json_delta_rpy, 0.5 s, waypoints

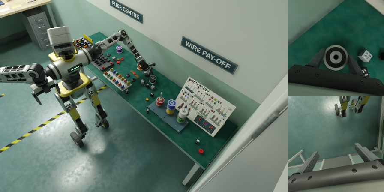R 296 -274 437, 0 0 -100, 0 100 0, 110. L 353 610 46, 49 29 -82, 50 -87 -1, 67. Base. Camera 1166 -408 1315, -43 48 -77, 71 71 4

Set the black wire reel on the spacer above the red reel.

{"right": {"position": {"x": 0.1, "y": 0.0, "z": 0.0}}, "left": {"position": {"x": 11.2, "y": -7.4, "z": 37.8}, "rotation": {"roll": -0.6, "pitch": -0.6, "yaw": -0.1}, "grip": 0.53}, "base": {"forward": 0.5, "left": 0.0, "turn_left": 0.0}}
